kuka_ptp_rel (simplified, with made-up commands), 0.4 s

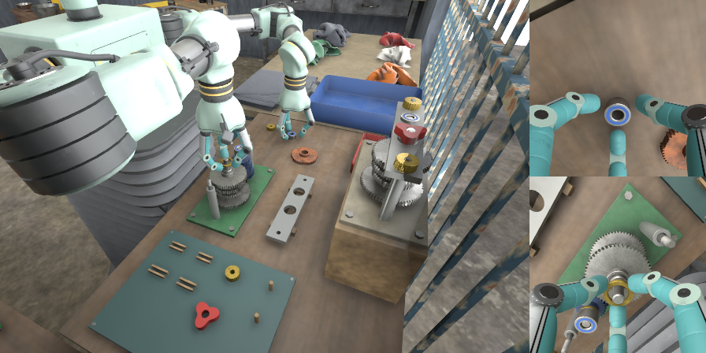R joints 104 24 -91 125 -110 105 60, 361 -60 124, 0 0 -100, -99 -12 0, 25, tips 0 -19 146, 18 10 146, -18 11 146. L joints 87 55 -91 122 -127 106 40, 414 256 21, 0 0 -100, 99 12 0, 41, tips 0 28 146, 25 -14 147, -24 -14 147. Torso joints 260. Base. Camera 620 -465 494, -29 69 -66, 93 37 -2

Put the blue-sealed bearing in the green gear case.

R: PTP_REL {A1 -1.35, A2 -0.04, A3 -1.07, A4 0.29, A5 -1.53, A6 -0.92, A7 0.68}
R: GRIP(10.1)
L: PTP_REL {A1 -0.31, A2 0.00, A3 0.00, A4 0.10, A5 -0.41, A6 -0.38, A7 0.33}
L: GRIP(14.9)
L: SET_thumb({thumb_x 0.0, thumb_y -10.7, thumb_z -1.8})
L: SET_index({index_x -12.7, index_y 6.9, index_z -3.6})
L: SET_middle({middle_x 12.0, middle_y 7.1, middle_z -3.7})
